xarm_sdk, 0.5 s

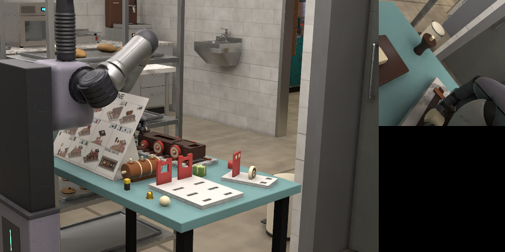R 436 136 57, 0 0 -100, 100 6 0, 8, tips 13 25 104, 13 53 105, 5 37 55, -8 35 49. Base. Camera -897 -1679 615, 65 73 -22, 75 -66 2
arm.set_servo_cartesian([436.0, 135.6, 57.3, -179.9, -0.2, 93.3])
arm.set_gripper_position(79)
arm.move_thumb(12.6, 24.6, 103.8)
arm.move_index(13.0, 52.6, 105.2)
arm.move_middle(5.0, 36.9, 54.8)
arm.move_ring(-8.3, 35.0, 48.8)
base.move(0.0, 0.0, 0.0)

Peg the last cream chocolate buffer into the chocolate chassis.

arm.set_servo_cartesian([435.0, 135.0, 53.1, -180.0, -0.3, 93.3])
arm.set_gripper_position(0)
arm.move_thumb(12.9, 29.4, 102.6)
arm.move_index(13.8, 46.7, 103.6)
arm.move_middle(4.9, 36.9, 55.5)
arm.move_ring(-8.3, 35.0, 48.7)
base.move(0.2, 0.1, 0.0)
